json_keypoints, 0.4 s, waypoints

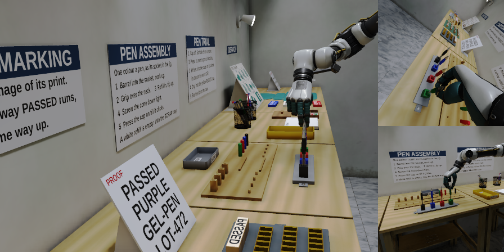R 386 -391 130, -1 0 -100, 89 45 -1, 2, tips 15 38 124, 24 54 125, 6 55 125, -10 40 60, -21 40 54. Base. Camera 1478 355 394, -62 -76 -20, -77 64 -5
{"arm": {"points": [386.7, -390.5, 250.3, 376.3, -395.8, 130.3, 395.7, -386.1, 130.2], "thumb": [14.9, 38.3, 124.1], "index": [24.2, 54.3, 125.0], "middle": [6.4, 55.4, 124.8], "ring": [-9.9, 39.8, 59.8], "little": [-21.1, 39.8, 54.0]}, "base": [0.0, 0.0, 0.000]}

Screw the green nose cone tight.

{"arm": {"points": [385.9, -390.0, 250.6, 375.9, -387.5, 130.6, 395.4, -392.0, 130.5], "thumb": [16.7, 48.1, 120.6], "index": [22.8, 49.1, 123.2], "middle": [5.8, 50.6, 122.6], "ring": [-9.9, 41.1, 57.1], "little": [-21.1, 40.4, 51.9]}}
